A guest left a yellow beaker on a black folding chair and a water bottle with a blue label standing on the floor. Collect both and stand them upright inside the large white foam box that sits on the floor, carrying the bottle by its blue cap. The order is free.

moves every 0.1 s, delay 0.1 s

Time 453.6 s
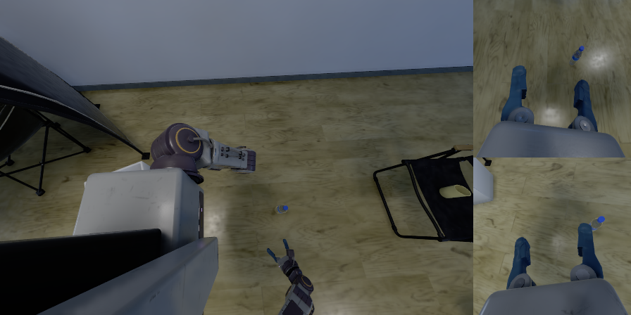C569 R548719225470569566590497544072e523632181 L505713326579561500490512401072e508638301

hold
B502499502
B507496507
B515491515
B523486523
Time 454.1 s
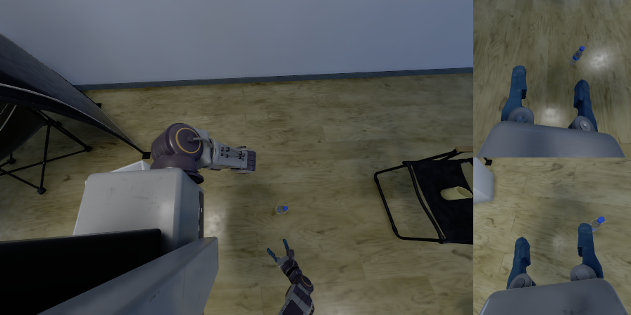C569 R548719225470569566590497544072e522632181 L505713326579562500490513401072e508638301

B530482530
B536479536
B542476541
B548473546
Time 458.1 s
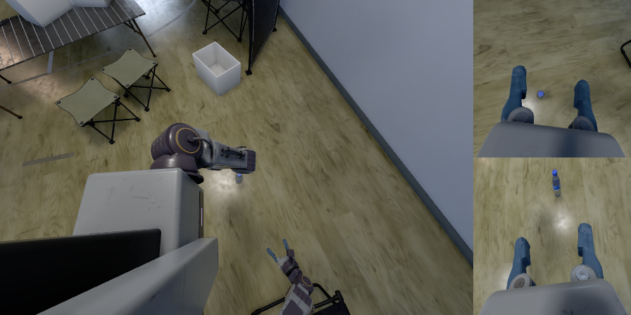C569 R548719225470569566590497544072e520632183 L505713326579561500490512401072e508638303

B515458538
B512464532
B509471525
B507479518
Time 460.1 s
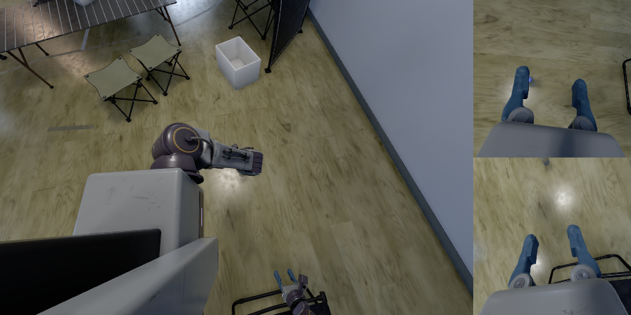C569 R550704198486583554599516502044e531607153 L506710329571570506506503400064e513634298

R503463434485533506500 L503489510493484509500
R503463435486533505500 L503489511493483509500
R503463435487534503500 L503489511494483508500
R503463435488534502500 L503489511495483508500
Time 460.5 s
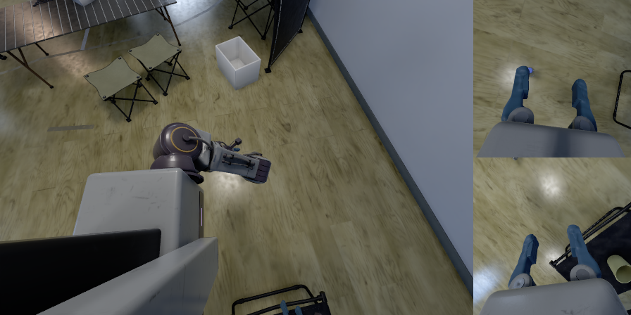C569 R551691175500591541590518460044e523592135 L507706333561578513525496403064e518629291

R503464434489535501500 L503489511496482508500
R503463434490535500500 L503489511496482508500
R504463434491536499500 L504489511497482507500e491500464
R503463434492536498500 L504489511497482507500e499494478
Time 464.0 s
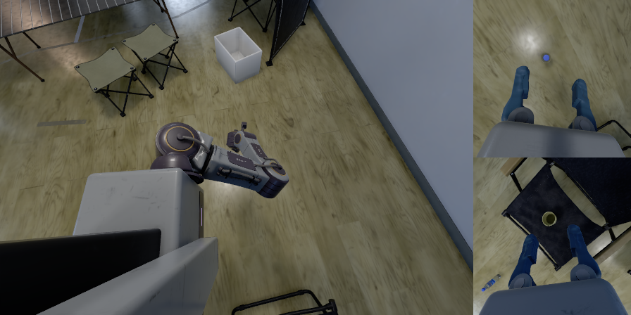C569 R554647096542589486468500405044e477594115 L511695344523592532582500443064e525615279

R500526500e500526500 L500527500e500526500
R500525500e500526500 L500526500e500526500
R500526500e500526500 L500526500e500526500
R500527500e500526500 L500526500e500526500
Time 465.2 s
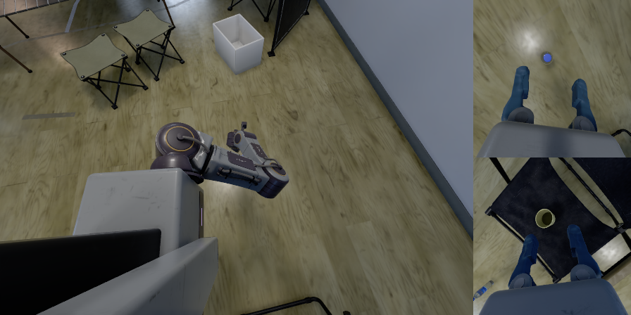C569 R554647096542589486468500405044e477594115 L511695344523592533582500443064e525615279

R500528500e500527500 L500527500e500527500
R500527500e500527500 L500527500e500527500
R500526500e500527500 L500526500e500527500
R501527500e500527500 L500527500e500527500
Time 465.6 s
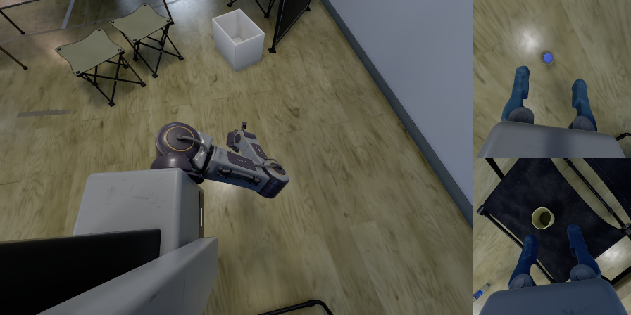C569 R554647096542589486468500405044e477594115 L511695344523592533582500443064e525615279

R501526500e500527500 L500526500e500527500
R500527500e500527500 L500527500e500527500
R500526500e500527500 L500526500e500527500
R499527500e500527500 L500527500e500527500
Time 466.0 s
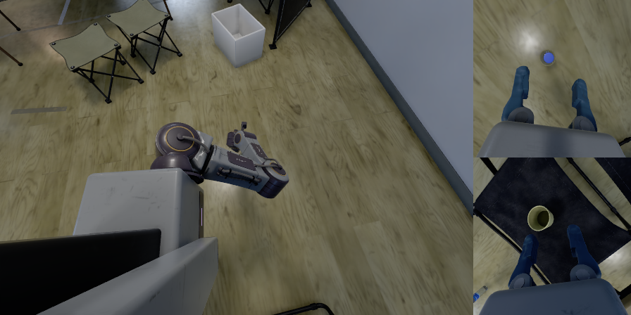C569 R555647096542589486468500405044e477594115 L511695344523592533582500443064e525615279

R500527500e500527500 L500527500e500527500
R500528500e500527500 L500528500e500527500
R500526500e500527500 L500526500e500526500
R500524500e500526500 L500524500e500525500
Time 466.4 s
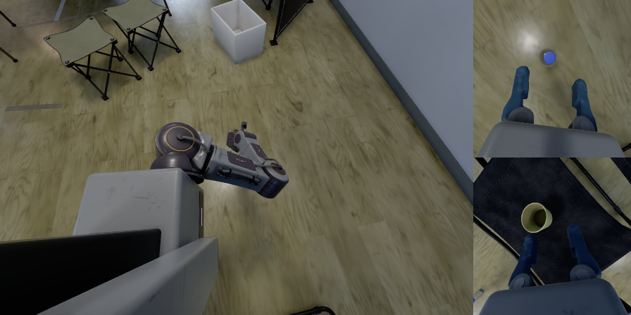C569 R555647096542589486468500405044e477594115 L511695344523592532582500443064e525615279

R500522500e500525500 L500521500e501524500
R500519500e500523500 L500518500e501522500
R500514500e500518500 L500514500e501517500
R500509500e500511500 L501510500e500511500
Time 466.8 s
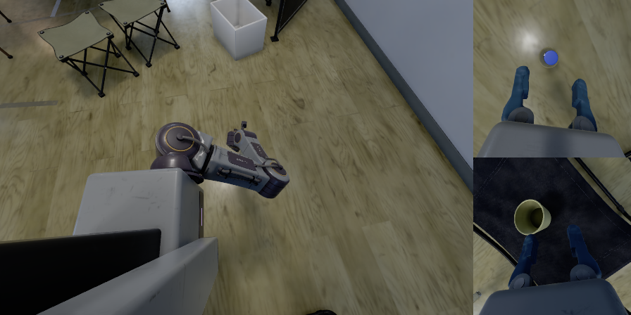C569 R554646096543589486468500405044e477594115 L511693344523592533582500443064e526614279

R500506500 L500506500
R500503500 L500503500
hold
hold
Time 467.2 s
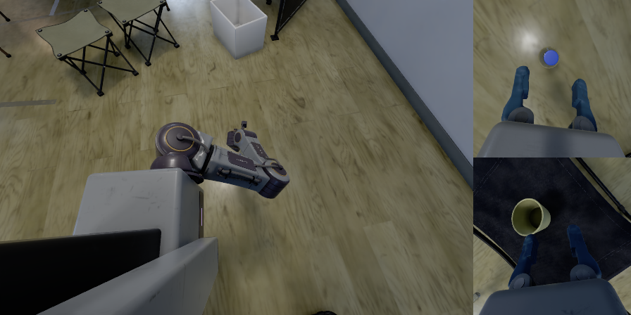C569 R555645096543589486468500405044e477595115 L511693344523592533582500443064e526615279

R509505502 L502511503e501500508
R519510503 L505521507e503500517
R524517502 L507529510500501500500e503501526
R524522500 L509531512e501504526
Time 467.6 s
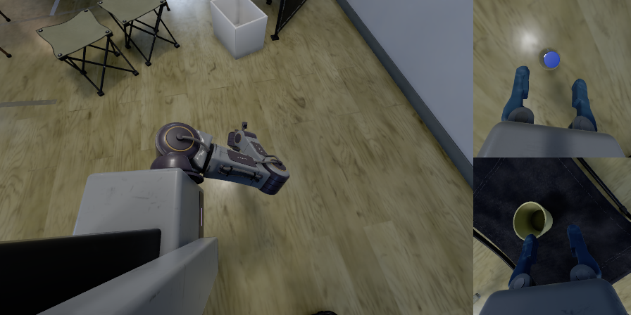C569 R558648097542590486468500405044e480593115 L512698346523592532582500443064e526615281

R519525498 L508530511
R514525496 L506528509
R510521496 L504523507
R508516497 L503517505
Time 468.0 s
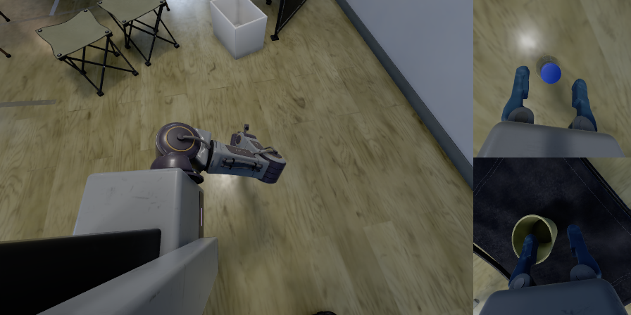C569 R565656096542590486468500405044e488587115 L515709350523592532581500442064e526618289

R505510499 L503509503
hold
L500501500
R500500500500499499460 L499501500500500500460
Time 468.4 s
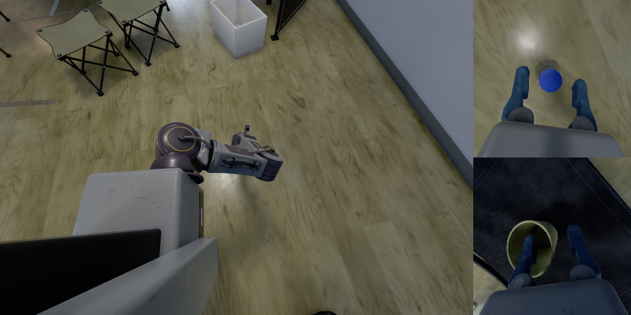C569 R567660095542589486468500405044e492585116 L516712351523592532581500442064e524620291

R500500500500499500460 L500501500500500500460
R500500500500500500460 L500500500500500500460
R500500500500500500462 L501500500500500500460
L500500500500500500460
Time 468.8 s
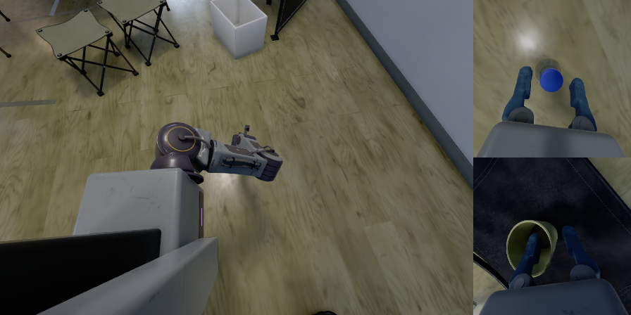C569 R567660095543589486468500405026e492585116 L515712351523592532581500442052e524621292

L500500500500500500460
L500500500500500500461
hold
hold
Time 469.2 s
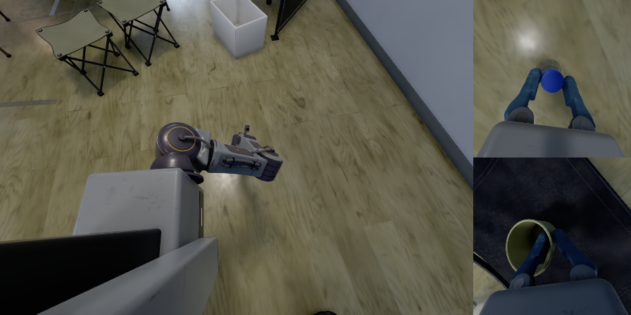C569 R567660095543589486469500405002e492585116 L515712351523592532581500442031e524620292

L500500500
hold
hold
R500486501 L501485498
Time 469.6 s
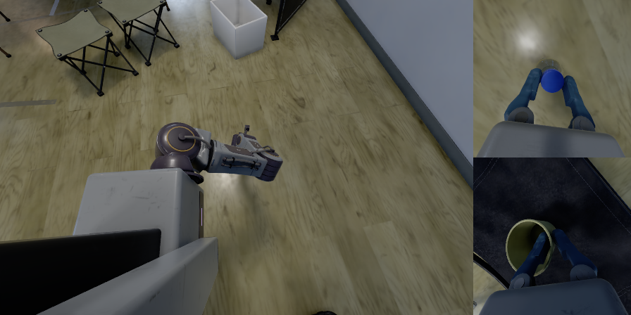C569 R567660095543589486469500405002e492585116 L515712351523592532581500442030e524621292

R500471505 L502468495
R499460517500497500500 L506453487500502500500e516467484
R497459531500494500500 L509447477500505500500e519453486
R494468545500490500500 L514450465500509500500e517444486
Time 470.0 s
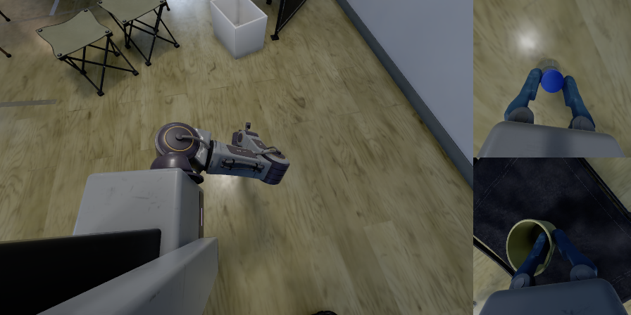C569 R566650099543589487470500405002e489586116 L516701348523592532581500441030e527615288

R493479555500487501500 L517457456499512500500e514439485
R492488560500485501500 L519464450499514501500e508439481
R492491562501484501500 L520466446499515501500e502437480
R491493563501483500500 L520467445499515500500e497440481
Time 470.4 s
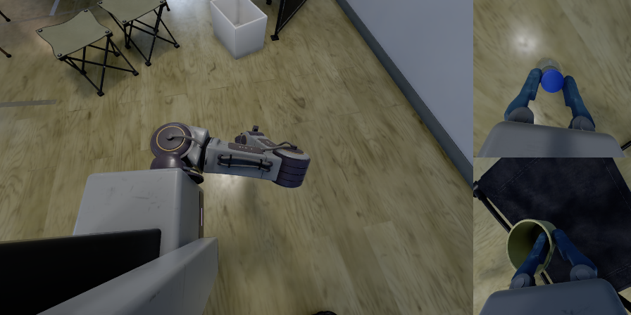C569 R564642118545589492485499401002e485588115 L522686332527592529571500430030e533594282

R491493563501483500500 L520467445499515500500e491439481
R491493564501483500500 L520467445500514500500e484442481
R491493564501484501500 L520467445500515500500e480443483
R491493564501484501500 L520467445500515500500e476445488
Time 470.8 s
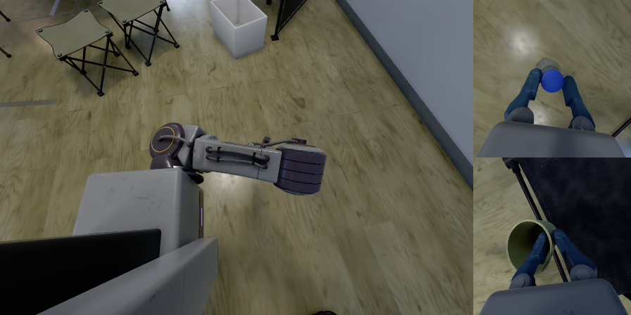C569 R561640140546589501505499400002e486586115 L529674312532592523558500419030e530573274

R491493563501484501500 L520466446500515500500e473448492
R491493563501483501500 L520466446500514500500e472452499
R490493564501483501500 L520466446500514499500e473457505
R490493564501483500500 L520466445499515499500e476463512
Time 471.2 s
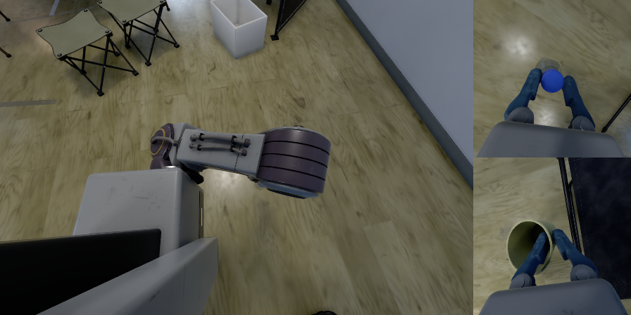C569 R558637163544589510524499403002e494577118 L535663293535592518543501410030e521554270

R490493564501484500500 L521466445499515499500e479469517
R490493563501484500500 L521466445499515500500e484476521
R490493563501484501500 L521466445499514500500e486481516
R490493563501483501500 L520466445499514499500e489486511
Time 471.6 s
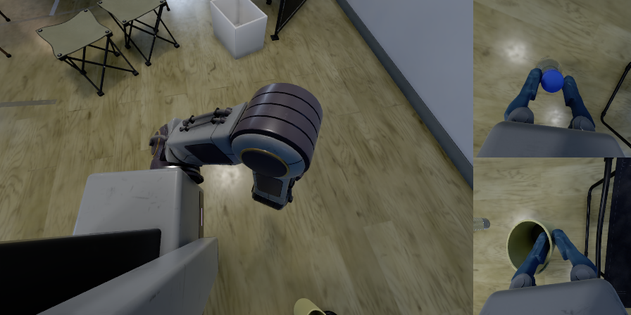C569 R555635185541589518542499409002e507566126 L542651273537592511526501403030e513542274

R491493561501484501500 L519467447499514499500e490490506
R492494552501486500500 L516471454499512499500e492494501
R493496542501489500500 L513477464500509500500
R495497526 L508486478500506500500
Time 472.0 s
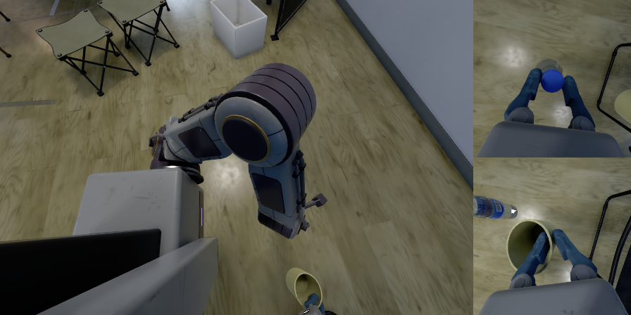C569 R552632205537589526558499419002e518557140 L548640255539592504510500401030e509538277

L504493489
hold
R500500501
hold
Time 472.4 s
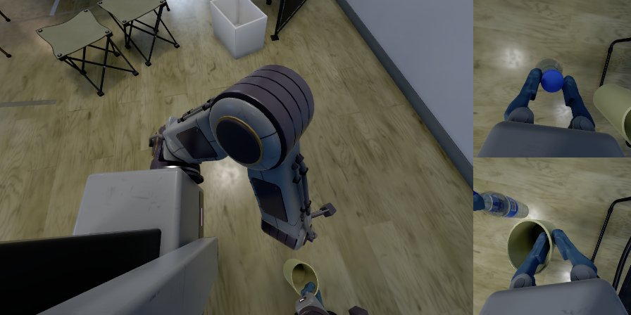C569 R551632210536589528561500421002e521555144 L550638251539592503506500400030e508537276

hold
hold
L500499501
R501500500
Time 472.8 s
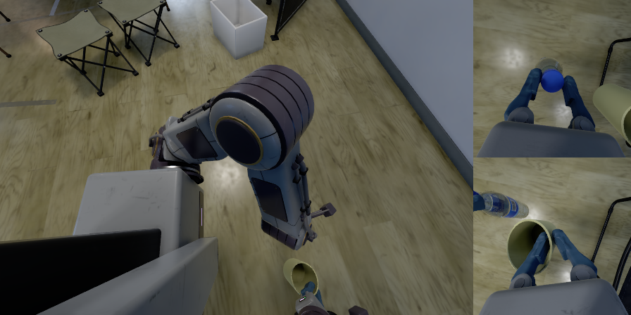C569 R551632210536589528561500421002e521555145 L550638251539592503506500400030e508537276

hold
hold
hold
B501501500
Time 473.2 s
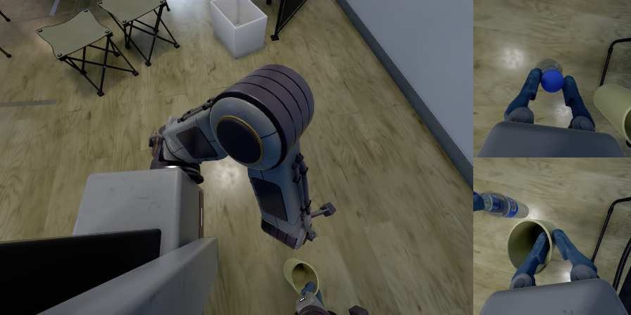C569 R551632210536589528561500421002e521555145 L550638252539592503506500400030e508537276

B509503500
R501499501 B521505499
B528507499
B524506500
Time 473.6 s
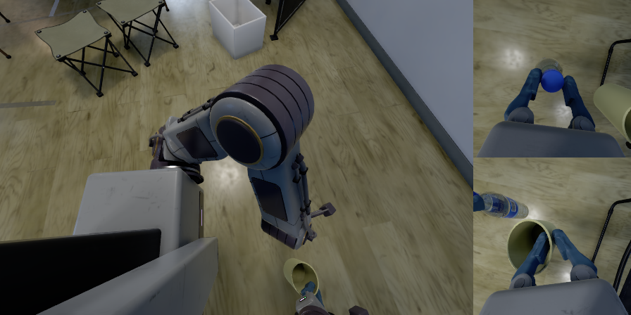C569 R551632210536589528561500421002e520555144 L549638251539592503506500400030e508537276

B512503500
B503502501
B501504502
B504507504
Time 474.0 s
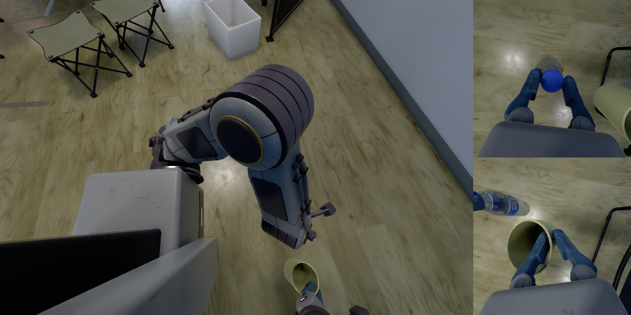C569 R551632210536589528561500421002e521555145 L550638251539592503506500400030e508537276

B507510506
L508497504 B510512508
B512515509
B514518510
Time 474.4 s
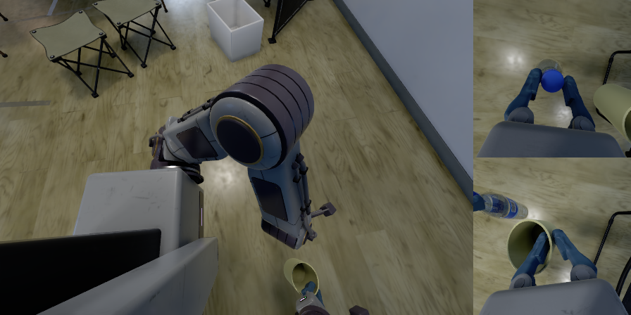C569 R552632210536589528561500421002e520555143 L550638252539592503506500400030e507537275

B516521512
B518523514
B520525515
B521528517
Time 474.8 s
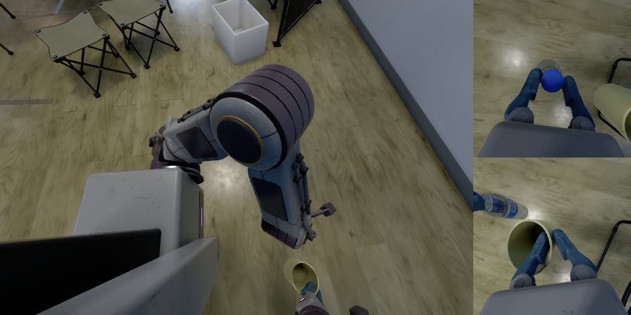C569 R551632210536589528561500421002e520555143 L550638252539592503506500400030e508537274

B523531518
B525533519
B527535521
B528538522
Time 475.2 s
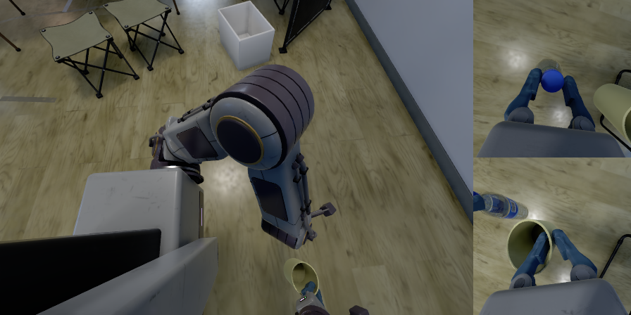C569 R551632210536589528561500421002e519555142 L550638252539592503506500400030e508537274

B530540523
B531542525
B533544526
B534546527
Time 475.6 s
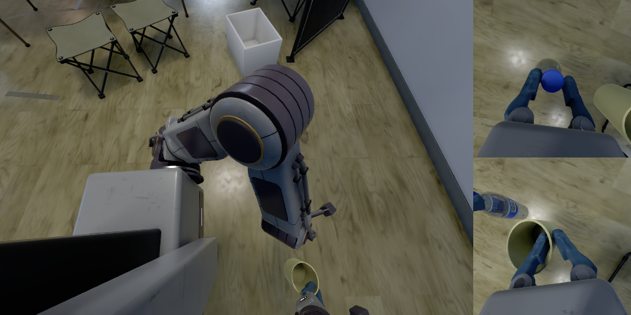C569 R551632210536589528561500421002e519555142 L550638252539592503506500400030e507537273

B536548528
B537550529
B538551530
B539553531
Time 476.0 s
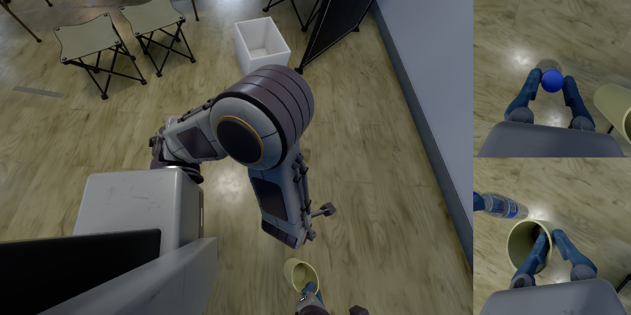C569 R551632210536589528561500421002e518555141 L550638252539592503506500400030e507537273

B540554532
B541555532
B541557533
B542558534
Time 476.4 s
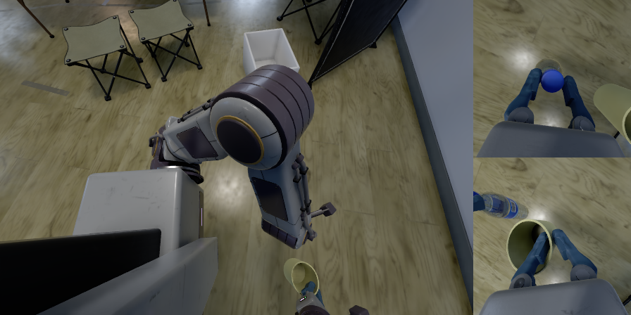C569 R551632210536589528561500421002e518555141 L550638252539592503506500400030e507537272

B543559534
B544559535
B544560535
B545561535
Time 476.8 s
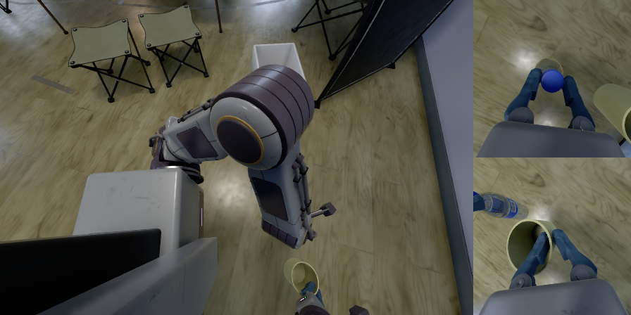C569 R551632210536589528561500421002e517555141 L550638252539592503506500400030e507537272

B545561536
B545562536
B545562536
B545562536
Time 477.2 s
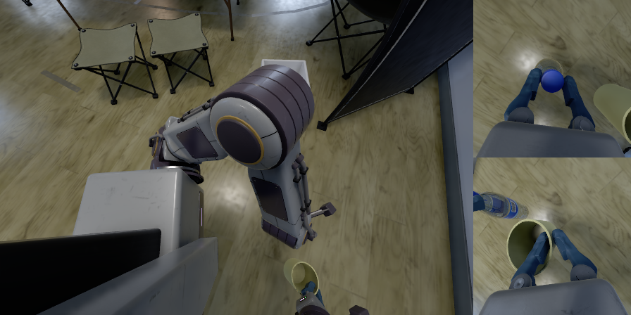C569 R551632210536589528561500421002e517555140 L550638252539592503506500400030e506537272

B545561536
B545561536
B545561536
B545561535
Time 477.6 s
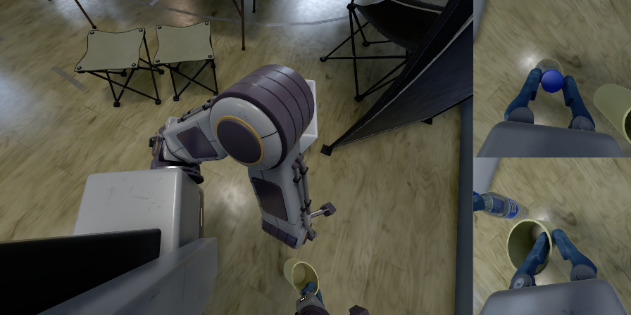C569 R551632210536589528561500421002e517555141 L550638252539592503506500400030e506537272

B544560535
B543559534
B543558534
B543558534
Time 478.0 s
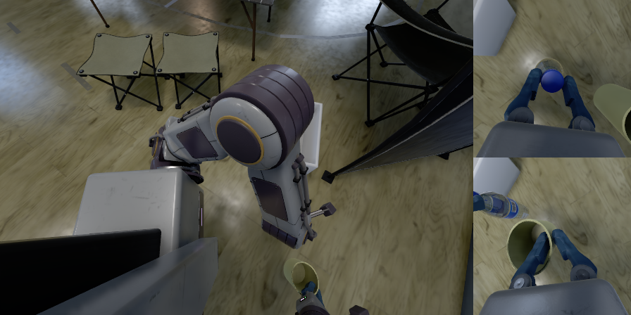C569 R551632210536589528561500421002e518555141 L550638252539592503506500400030e506537272

B542557533
B540555532
B539553531
B539552531
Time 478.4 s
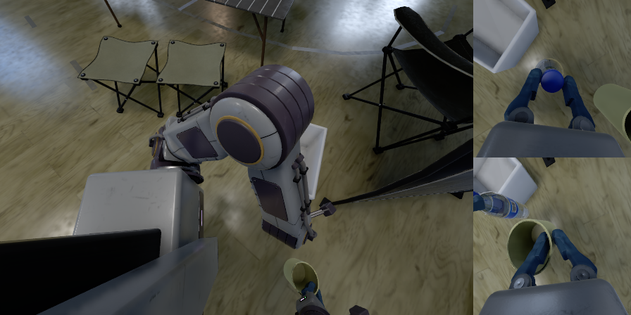C569 R552632210536589528561500421002e518555141 L550638252539592503506500400030e506537272

B538551530
B536549529
B535547527
B534546526
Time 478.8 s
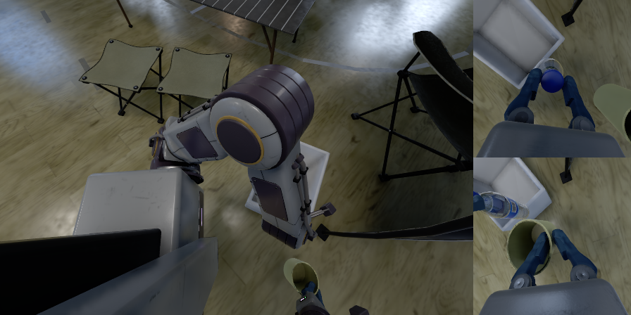C569 R552632210536589528561500421002e518555141 L550638252539592503506500400030e507537273

B533544526
B531541525
B529539523
B528537521
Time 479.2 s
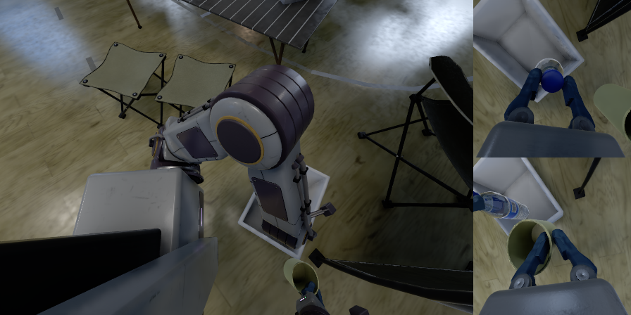C569 R551632210536589528561500421002e519555142 L550638252539592503506500400030e507537273

B526535520
B524532519
B523530518
B521527516
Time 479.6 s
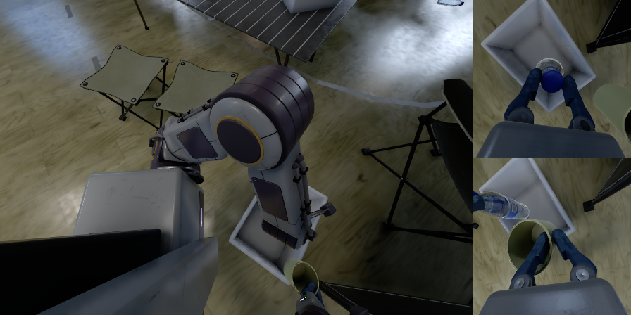C569 R551632210536589528561500421002e519555142 L550638252539592503506500400030e507537274

B519525515
B517522513
B515520512
B513517510
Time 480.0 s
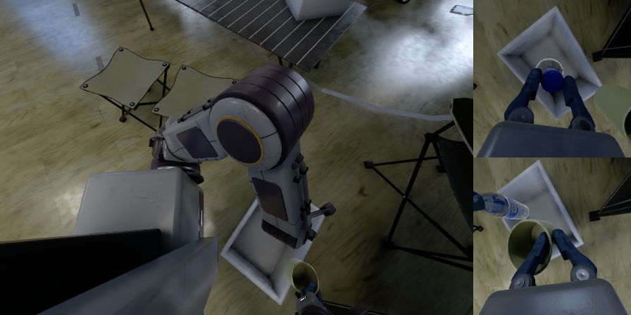C569 R551632210536589528561500421002e520555143 L550638252539592503506500400030e508537275

B511514509
B509511507
B507509505
B505506503
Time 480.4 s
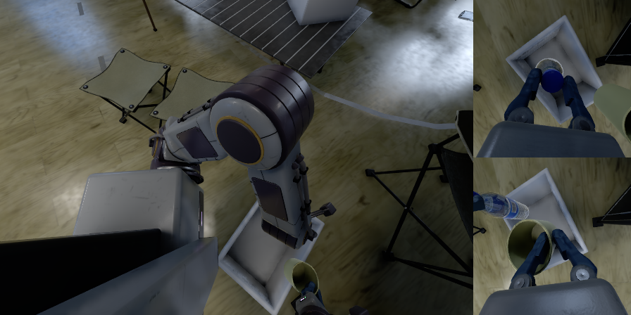C569 R551632210536589528561500421002e520555144 L550638252539592503506500400030e508537275

B503504502
hold
hold
hold
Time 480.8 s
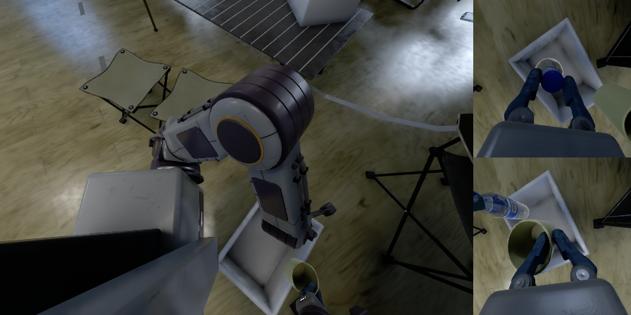C569 R551632210536589528561500421002e521555145 L550638252539592503506500400030e508537276

R499513501 L500506500
R499527504 L500515500
R497545507 L500526501e518519493
R496555508 L501532500e525526496
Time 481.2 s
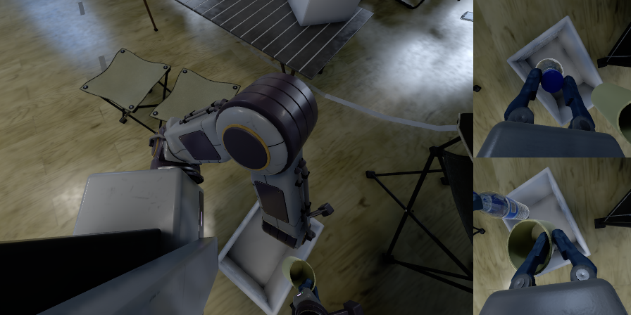C569 R551638211536589528561500421002e523557146 L550642252539592503506500400030e510539275

R495562508 L500538500e529533498
R495565509 L500542500e530539500
R494566508 L499544500e528542500
R494566508 L499545500e526545502
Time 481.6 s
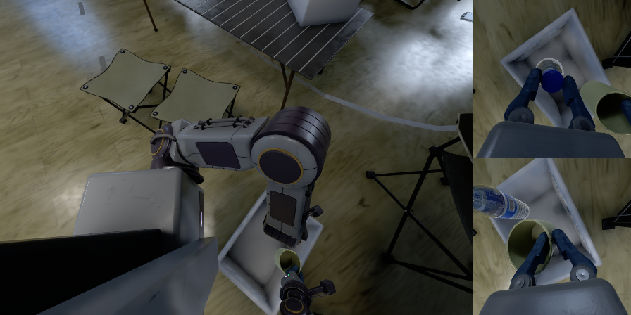C569 R550660214536589527561500421002e533571152 L550656252539592503507500400030e519550274

R494566507500501500500 L499544500e521545500
R495566506 L499544500e518546501
R497566504 L500544500e515546502
R498566502 L500545501e511545499
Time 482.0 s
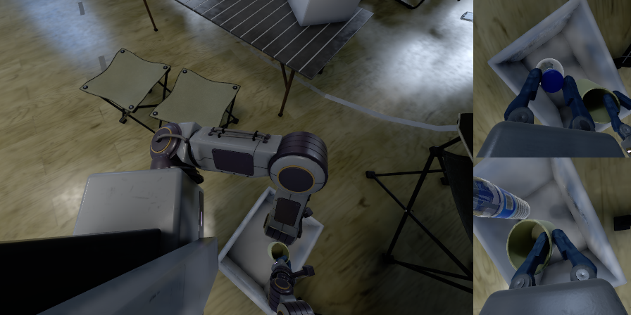C569 R548684217536590527560500420002e537589159 L550673252539592503507501400030e528566274

R498566501 L500545500e507543497
R499566500 L499544500
R499566500 L499543500
R499565499 L499542500
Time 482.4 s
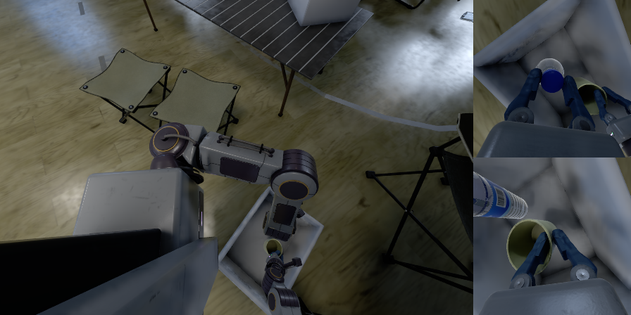C569 R548708217536590527560500420002e536607165 L550690252539592503507501400030e531582273

R499565499 L500537500
R500562500 L500531500
R500553500 L500523500
R499541500 L499516500
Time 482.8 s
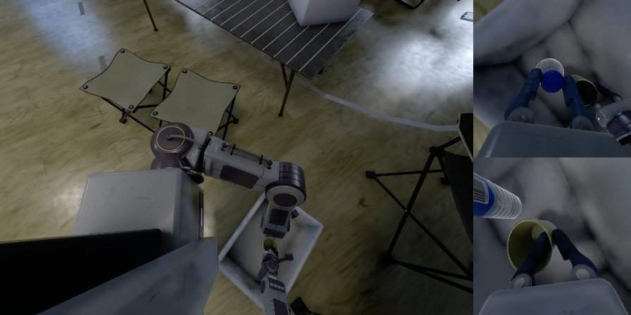C569 R548731217535589527560500420002e528625174 L550703252539592503506501400030e530595271

R499529500 L500510500
R500519499 L500507500
R501510499 L501504499e500507504
Le500504502
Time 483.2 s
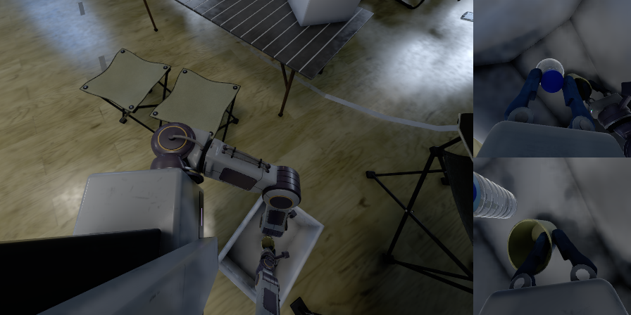C569 R547742217536589527560500420002e519635180 L550708252539592503506500400030e529600270

hold
hold
hold
R500500501500500500534 L500502500500500500530
